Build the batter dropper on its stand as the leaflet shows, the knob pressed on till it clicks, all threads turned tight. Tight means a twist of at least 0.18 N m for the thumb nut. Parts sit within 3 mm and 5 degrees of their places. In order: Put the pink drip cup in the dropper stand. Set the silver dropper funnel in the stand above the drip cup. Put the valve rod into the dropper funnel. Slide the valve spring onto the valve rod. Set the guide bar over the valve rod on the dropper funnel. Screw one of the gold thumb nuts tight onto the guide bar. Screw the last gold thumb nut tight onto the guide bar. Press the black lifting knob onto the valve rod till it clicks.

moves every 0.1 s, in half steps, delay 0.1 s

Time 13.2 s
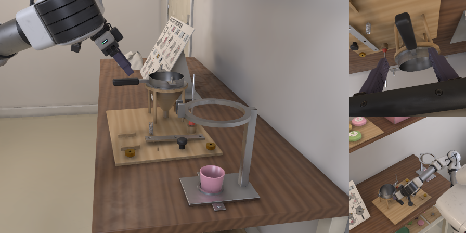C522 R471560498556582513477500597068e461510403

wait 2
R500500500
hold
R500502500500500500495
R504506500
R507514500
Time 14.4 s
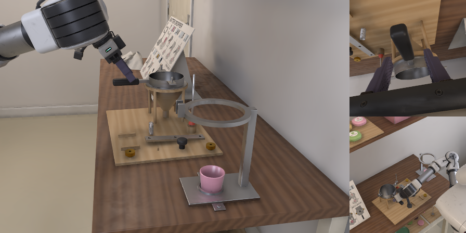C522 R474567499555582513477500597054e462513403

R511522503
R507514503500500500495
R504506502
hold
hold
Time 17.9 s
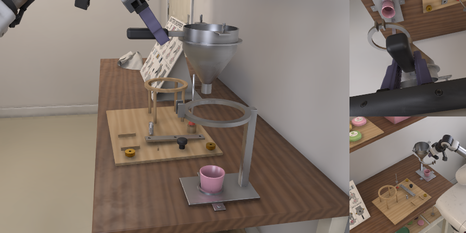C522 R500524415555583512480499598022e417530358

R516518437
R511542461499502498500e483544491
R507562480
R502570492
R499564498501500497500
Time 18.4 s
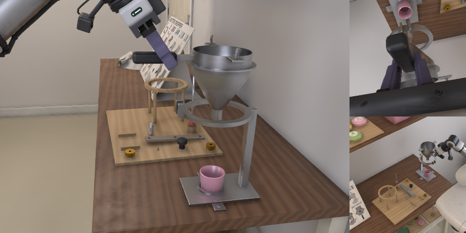C522 R503535402555583510482500598022e412539356

R498550501
R498532501
R498516501
R500504500
hold
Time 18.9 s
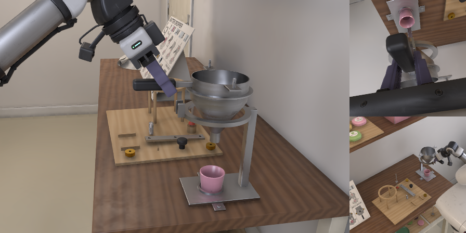C522 R503545402555583511482500598022e409548355

hold
R498504504
R496512505501500497500
R496518505
R498520504
R498522504
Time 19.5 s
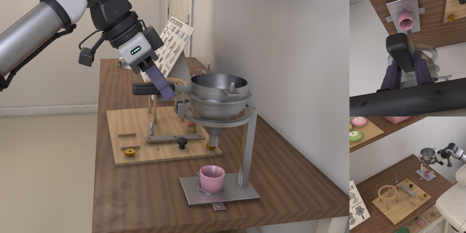C522 R502549403555583511482500598022e408551355

R498520501
R500514500
R500510500
R499506498
hold
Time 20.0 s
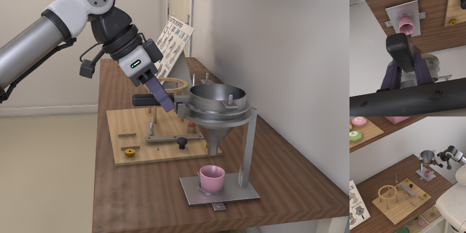C522 R502553403556582511482500598022e406554356

R501502497
R501500497
R502504499
R500506500
R498508501
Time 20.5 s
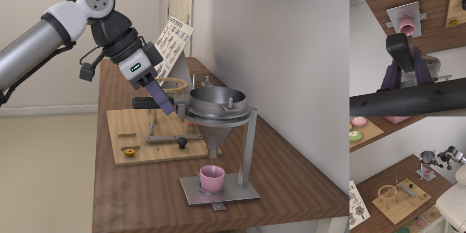C522 R502555403555583511482500598022e406554356

R498508501
hold
R500502500
hold
hold
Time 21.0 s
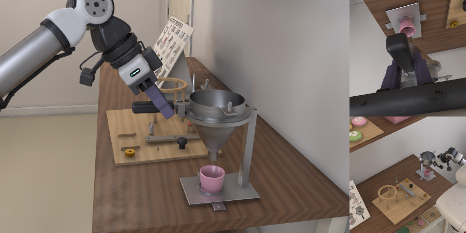C522 R502556403556582511482499598022e405556356

R500502500498500501518
hold
hold
hold
hold
hold
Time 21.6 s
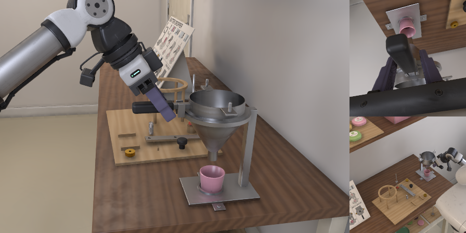C522 R502557403555583511482500598040e405556356

R500498500
R496492500
R491484501
R490470503502498499500e504490500
R494458510e511482498
R499456526e524466502
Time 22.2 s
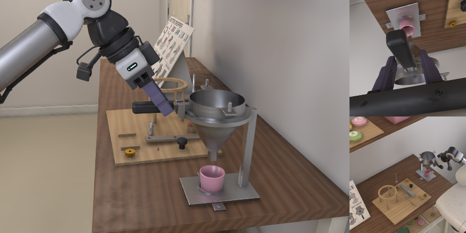C522 R501553403556582511481499598040e405554355

R504462546e539462507
R513480569499504503500
R517496583499508505500
R518508592498512508500
R516514597499514510500
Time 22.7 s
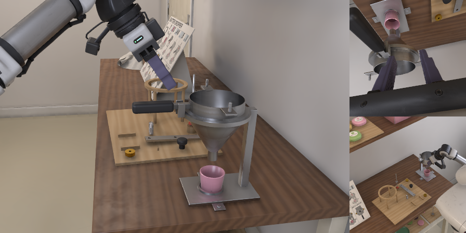C522 R503545417554584509484499599040e417544358

R516516597499514510500
R516516597499514510500e585464552
R516516597501514509500e581466559
R514516598502514511500e569442561
R514514598502512511500e567442569
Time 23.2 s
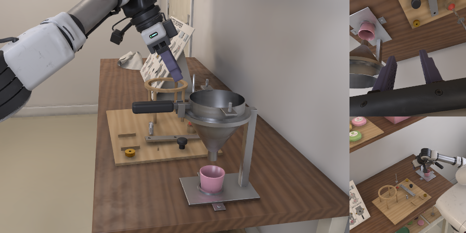C522 R508550447546589501499500600040e443529374

R516514597501512509500
R519520594501514509500
R520522588502514511500
R521522574501512509500
R519522556501508506500
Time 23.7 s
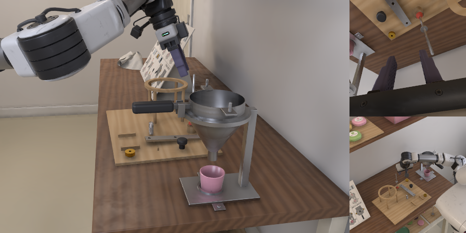C522 R513555472537593495512500599040e460522396

R516520535502506503500
R512516516501504502500
R506508506
hold
R500500500
